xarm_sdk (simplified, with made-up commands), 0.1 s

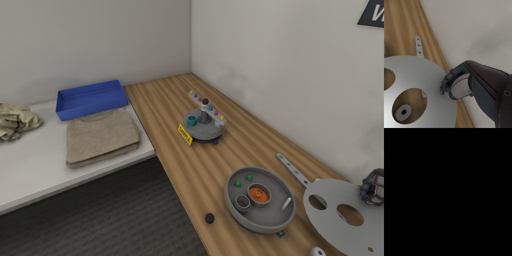R 544 -215 135, -5 -3 -100, 100 7 -5, 5, tips 13 29 105, 20 47 105, 5 46 105, -9 36 47, -18 35 43. Base. Camera 125 43 540, 66 40 -63, 52 -85 0
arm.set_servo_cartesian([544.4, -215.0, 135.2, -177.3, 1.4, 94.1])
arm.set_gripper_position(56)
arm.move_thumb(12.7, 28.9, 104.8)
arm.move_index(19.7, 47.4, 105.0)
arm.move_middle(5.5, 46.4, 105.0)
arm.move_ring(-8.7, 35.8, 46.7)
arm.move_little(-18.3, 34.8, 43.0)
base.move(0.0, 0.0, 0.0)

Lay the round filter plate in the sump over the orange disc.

arm.set_servo_cartesian([539.1, -208.2, 141.5, -176.8, 1.6, 96.7])
arm.set_gripper_position(0)
arm.move_thumb(12.2, 49.9, 96.0)
arm.move_index(18.0, 39.7, 101.6)
arm.move_middle(4.4, 37.7, 100.3)
arm.move_ring(-9.0, 35.2, 47.2)
arm.move_little(-17.9, 34.8, 43.1)
base.move(-0.1, -0.2, 0.0)
